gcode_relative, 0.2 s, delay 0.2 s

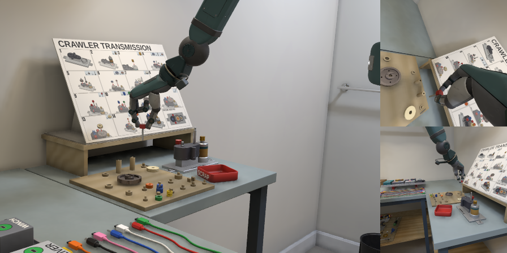R 695 14 140, 13 -18 -97, 96 26 9, 4, tips 15 33 125, 15 60 126, 7 44 63. Base. Camera 125 1036 336, 39 -91 -17, -92 -40 5

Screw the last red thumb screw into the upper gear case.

G91 G1 X-25.9 Y-31.8 Z-4.8 A0.1 B-0.1 C-3.2 S0.0
